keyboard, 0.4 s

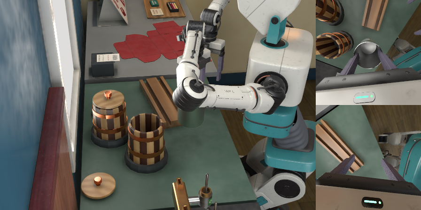R 207 929 1555, 1 100 0, 88 -1 -48, 105. L 133 885 1347, 0 100 0, 75 0 67, 74. Base. Camera 1130, 0 57 82, 100 0 0

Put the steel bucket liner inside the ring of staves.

L> a46 r80 s28 z2
